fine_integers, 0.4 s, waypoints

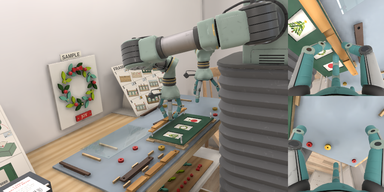R 408 -241 82, 0 1 -100, 0 -100 -1, 142, tips 0 -82 146, 71 41 147, -71 41 146. L 442 47 64, 3 1 -100, 100 1 3, 27, tips 0 23 146, 18 -10 145, -18 -11 145. Base. Camera -139 964 492, 59 -75 -28, -80 -59 -9
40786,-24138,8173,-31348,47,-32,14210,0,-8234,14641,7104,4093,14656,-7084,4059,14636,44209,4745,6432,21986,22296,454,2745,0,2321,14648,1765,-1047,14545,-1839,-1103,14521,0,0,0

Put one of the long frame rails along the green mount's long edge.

40802,-24148,8164,-31361,49,-30,14210,0,-8226,14646,7148,4081,14695,-7107,4047,14660,44411,4589,4717,22125,22430,409,1267,0,1709,14428,1722,-616,14444,-1829,-722,14437,12,8,2
